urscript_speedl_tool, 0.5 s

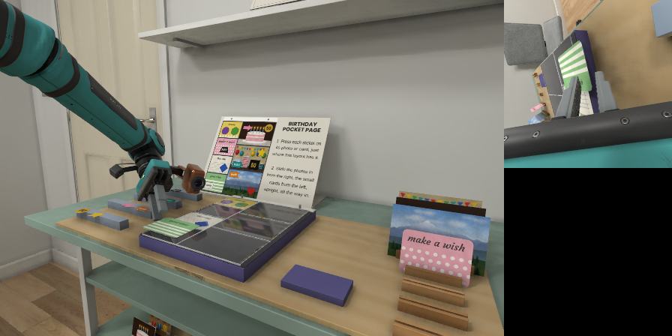R -215 234 672, 35 60 -72, -54 76 36, 22. Camera 288, 0 19 98, 100 0 0

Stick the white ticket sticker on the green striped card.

speedl(in_tool([0.001, 0.007, -0.063, -0.56, -0.07, 0.47]), a=5)
rq_move(211)
